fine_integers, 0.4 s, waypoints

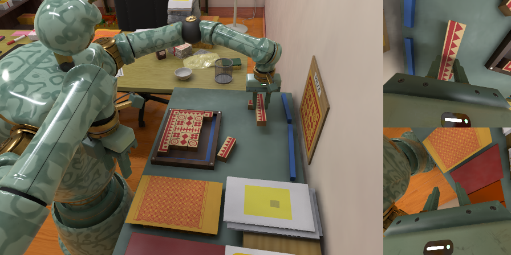R 338 -221 1041, 0 -1 -100, 94 -33 0, 39. L 658 250 869, 1 0 -100, -100 -7 -1, 30. Base. Camera 593 -574 1511, -17 72 -68, 98 17 -6
33771,-22068,104092,25595,18107,-71,3907,65788,25036,86893,-22951,21320,-184,3007,0,0,0

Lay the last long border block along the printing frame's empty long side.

33740,-22060,104103,25589,18102,-65,3907,52796,16334,87511,-22554,21939,-146,2002,1,4,0
